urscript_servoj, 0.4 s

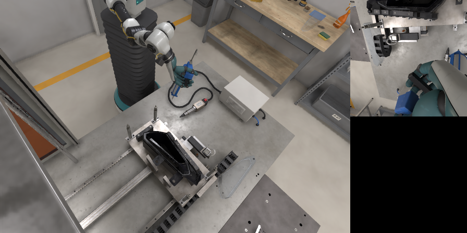R joints 76 29 56 33 -95 136, 694 -455 543, 89 42 -19, -7 -28 -96, 42, tips 16 18 126, 20 79 122, 3 72 128, -17 72 121, -31 85 110. Torso joints 465. Base. Camera 857 -1029 1182, -17 48 -86, 86 51 11
servoj([1.3202, 0.5037, 0.9720, 0.5783, -1.6498, 2.3714])
rq_move(143)
set_thumb([0.016, 0.018, 0.126])
set_index([0.020, 0.079, 0.122])
set_middle([0.003, 0.072, 0.128])
set_ring([-0.017, 0.072, 0.121])
set_little([-0.031, 0.085, 0.110])
set_torso([0.465])
set_base([0.000, 0.000, 0.0000])

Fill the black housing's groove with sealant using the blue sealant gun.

servoj([1.3343, 0.5031, 0.9540, 0.5762, -1.6622, 2.3730])
rq_move(182)
set_thumb([0.018, 0.036, 0.123])
set_index([0.020, 0.076, 0.122])
set_middle([0.003, 0.066, 0.127])
set_ring([-0.016, 0.062, 0.118])
set_little([-0.030, 0.085, 0.110])
set_base([-0.005, -0.055, 0.0269])
